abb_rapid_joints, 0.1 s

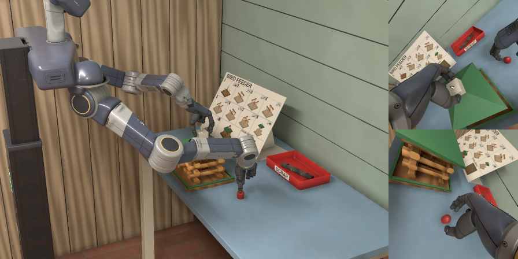R joints 45 64 -78 45 99 -64 -71, 601 -288 54, 0 0 -100, 50 87 0, 47, tips 15 16 124, 23 77 125, 7 78 125, -10 40 66, -22 39 60. L joints -2 68 -72 79 28 -91 70, 538 -78 190, 1 1 -100, -100 -1 -1, 35, tips 15 -21 124, 24 -71 125, 6 -71 125, -10 -42 56, -22 -42 51. Torso joints 601. Base. Camera -254 -1771 1021, 38 84 -40, 91 -41 1
T_ROB_R: MoveAbsJ [44.6,64.2,-78.3,45.3,98.9,-63.6,-71.1], vmax, fine, tool0;
T_ROB_R: g_MoveTo 46.6;
T_ROB_R: Set_thumb [15.2,15.9,124.5];
T_ROB_R: Set_index [23.3,77.2,125.2];
T_ROB_R: Set_middle [6.7,77.9,125.0];
T_ROB_R: Set_ring [-9.9,40.3,65.9];
T_ROB_R: Set_little [-21.5,39.3,59.6];
T_ROB_L: MoveAbsJ [-1.6,68.2,-71.9,79.1,28.0,-91.1,70.2], vmax, fine, tool0;
T_ROB_L: g_MoveTo 34.5;
T_ROB_L: Set_thumb [14.9,-21.2,124.1];
T_ROB_L: Set_index [23.9,-70.7,125.3];
T_ROB_L: Set_middle [5.9,-70.8,125.5];
T_ROB_L: Set_ring [-9.9,-42.4,55.8];
T_ROB_L: Set_little [-22.0,-42.2,50.7];
Set_torso [601.3];
Set_base [0.0,0.0,0.0];

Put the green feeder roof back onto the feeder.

T_ROB_R: MoveAbsJ [44.6,64.2,-78.3,45.4,98.9,-63.6,-71.1], vmax, fine, tool0;
T_ROB_R: g_MoveTo 46.5;
T_ROB_R: Set_thumb [15.4,16.0,124.5];
T_ROB_R: Set_index [23.3,77.3,125.1];
T_ROB_R: Set_ring [-10.0,40.3,65.9];
T_ROB_R: Set_little [-20.8,39.3,59.1];
T_ROB_L: MoveAbsJ [-1.3,68.0,-72.0,79.6,27.8,-91.2,70.2], vmax, fine, tool0;
T_ROB_L: g_MoveTo 19.7;
T_ROB_L: Set_thumb [16.7,-43.0,118.2];
T_ROB_L: Set_index [22.6,-59.3,122.5];
T_ROB_L: Set_middle [5.5,-60.0,122.1];
T_ROB_L: Set_ring [-10.0,-42.6,55.7];
T_ROB_L: Set_little [-21.7,-42.2,50.5];
Set_base [-0.1,0.0,0.0];
